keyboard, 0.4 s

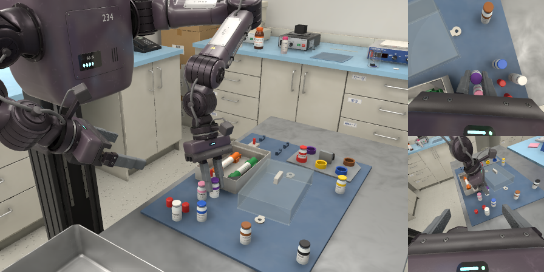R -163 348 669, 63 51 58, 62 11 -78, 110. L 28 500 773, 18 94 -29, -85 0 -53, 23. Base. Camera 1420, 0 43 90, 100 0 0

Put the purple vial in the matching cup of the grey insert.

L> d63 r39 w55 q10 x4
